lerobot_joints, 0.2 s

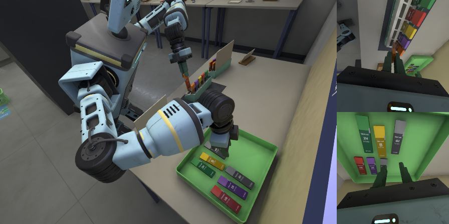R joints 124 65 -87 98 -98 85 -130, 564 -407 93, 26 -4 -97, 29 96 3, 34. L joints 145 28 -101 126 91 -57 -18, 408 0 133, 23 -38 -90, 83 -40 38, 8. Torso joints 366. Base. Camera 459 -692 582, -18 67 -72, 98 11 -13
{"right_j1.pos": 123.7, "right_j2.pos": 64.9, "right_j3.pos": -87.0, "right_j4.pos": 98.1, "right_j5.pos": -97.7, "right_j6.pos": 85.1, "right_j7.pos": -129.6, "right_grip.pos": 31, "left_j1.pos": 145.2, "left_j2.pos": 28.1, "left_j3.pos": -101.3, "left_j4.pos": 126.1, "left_j5.pos": 91.2, "left_j6.pos": -57.4, "left_j7.pos": -18.0, "left_grip.pos": 7, "t1.pos": 366.5, "forward.pos": 0.0, "left.pos": 0.0, "turn_left.pos": 0.0}

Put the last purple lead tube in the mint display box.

{"right_j1.pos": 122.7, "right_j2.pos": 63.1, "right_j3.pos": -86.8, "right_j4.pos": 85.0, "right_j5.pos": -93.8, "right_j6.pos": 89.3, "right_j7.pos": -133.8, "right_grip.pos": 31, "left_j1.pos": 145.2, "left_j2.pos": 28.2, "left_j3.pos": -101.3, "left_j4.pos": 126.1, "left_j5.pos": 91.3, "left_j6.pos": -57.4, "left_j7.pos": -17.9, "left_grip.pos": 5, "t1.pos": 366.5, "forward.pos": 0.0, "left.pos": 0.0, "turn_left.pos": 0.0}
